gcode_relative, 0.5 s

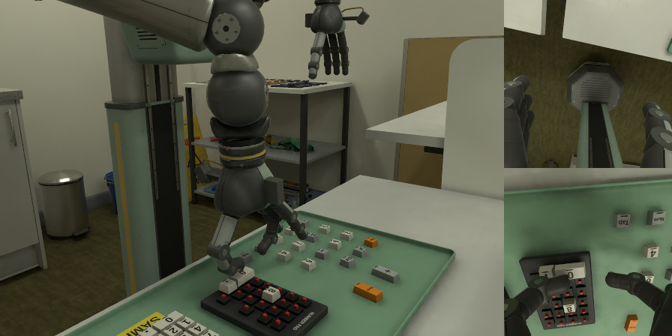R 512 -432 42, 2 7 -100, 13 99 7, 37, tips 0 -28 129, 23 95 135, 0 26 131, -23 96 134. L 399 95 276, 0 0 -100, 0 -100 0, 126, tips 0 76 145, 23 -74 147, 0 -74 147, -23 -74 147. Base. Camera 799 -882 327, -51 81 -27, 85 53 -2

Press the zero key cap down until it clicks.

T1 G91 G1 X0.1 Y3.5 Z-12.3 A0.0 B0.0 C0.0 S37.2
T1 M100 (thumb) 0.0 1.0 -0.2
T1 M100 (index) 0.0 1.5 -1.9
T1 M100 (ring) 0.0 2.2 -2.1
T2 G91 G1 X0.1 Y0.3 Z-0.1
